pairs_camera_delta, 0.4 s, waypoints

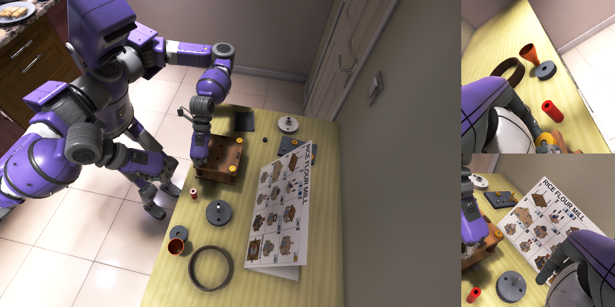R -209 64 702, -2 55 83, 99 -10 8, 28, tips 15 17 124, 15 76 125, 6 44 74, -10 40 66. L -122 31 953, -1 55 84, 8 -83 55, 6, tips 27 -32 123, 15 -62 125, 7 -45 63, -11 -43 56. Base. Camera 1786, 1 -55 -83

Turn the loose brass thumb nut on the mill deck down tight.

R: position x=+1 y=+0 z=+0 thumb thumb_x=+0 thumb_y=+0 thumb_z=+0 middle middle_x=+0 middle_y=+0 middle_z=+0 ring ring_x=+0 ring_y=+0 ring_z=+0 | L: position x=+2 y=+2 z=+0 rotation rx=-0.2 ry=+5.5 rz=+8.4 grip=-6 thumb thumb_x=-11 thumb_y=-38 thumb_z=-20 index index_x=+9 index_y=+43 index_z=-26 middle middle_x=+0 middle_y=+0 middle_z=+0 ring ring_x=+0 ring_y=+0 ring_z=+0 | base forward=+0 left=+0 turn_left=+0.0
